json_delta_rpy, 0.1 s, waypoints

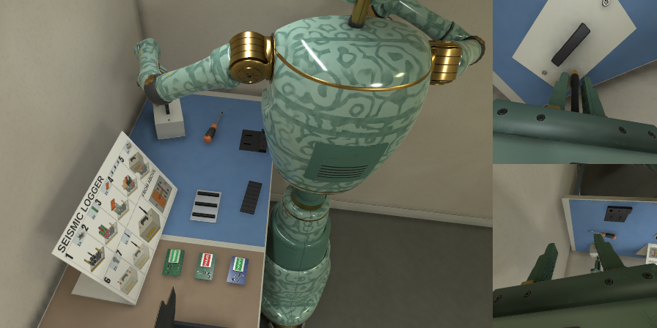R 397 -125 392, 24 47 -85, -97 1 -26, 58. L 389 576 133, 0 0 -100, -66 75 0, 21. Base. Camera -752 301 1040, 66 -6 -75, -4 -100 5

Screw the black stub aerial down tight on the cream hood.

{"right": {"position": {"x": -0.2, "y": -0.1, "z": -0.5}}, "left": {"position": {"x": -0.2, "y": -0.1, "z": 0.5}, "rotation": {"roll": 0.0, "pitch": 0.0, "yaw": 39.5}}, "base": {"forward": -0.1, "left": 0.0, "turn_left": 0.0}}
